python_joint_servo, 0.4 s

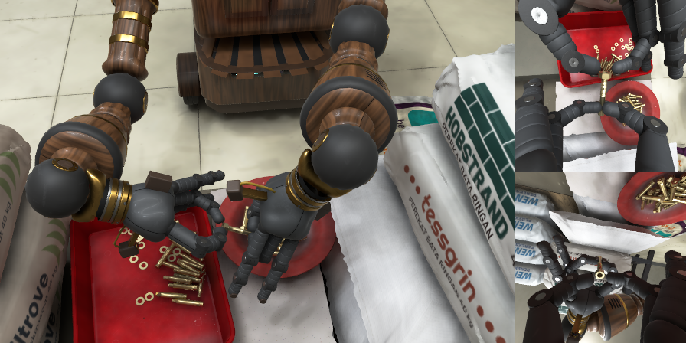R joints 52 11 67 -106 105 8, 688 -132 369, 4 88 -47, -96 -9 -25, 16, tips 0 -17 129, 23 94 136, 0 16 131, -23 96 135. L joints 75 -19 31 25 -104 21, 693 -95 342, -14 -47 -87, -99 11 10, 0, tips 0 12 128, 23 -88 141, 0 -6 129, -23 -88 141. Torso joints 21. Camera 1101 -125 992, -63 6 -77, 11 99 -1
right.servo_j([0.905, 0.194, 1.162, -1.851, 1.831, 0.146])
right.gripper.move(0.016)
right.move_thumb(0.000, -0.017, 0.129)
right.move_index(0.023, 0.094, 0.136)
right.move_middle(0.000, 0.016, 0.131)
right.move_ring(-0.023, 0.096, 0.135)
left.servo_j([1.310, -0.339, 0.541, 0.442, -1.817, 0.361])
left.gripper.move(0.000)
left.move_thumb(0.000, 0.012, 0.128)
left.move_index(0.023, -0.088, 0.141)
left.move_middle(0.000, -0.006, 0.129)
left.move_ring(-0.023, -0.088, 0.141)
torso.move(0.021)

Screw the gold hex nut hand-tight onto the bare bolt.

right.servo_j([0.903, 0.195, 1.163, -1.854, 1.830, -0.673])
right.move_thumb(0.000, -0.018, 0.129)
right.move_index(0.023, 0.102, 0.130)
right.move_ring(-0.023, 0.102, 0.129)
left.move_thumb(0.000, 0.000, 0.122)
left.move_index(0.023, -0.087, 0.141)
left.move_middle(0.000, 0.013, 0.115)
left.move_ring(-0.023, -0.087, 0.141)
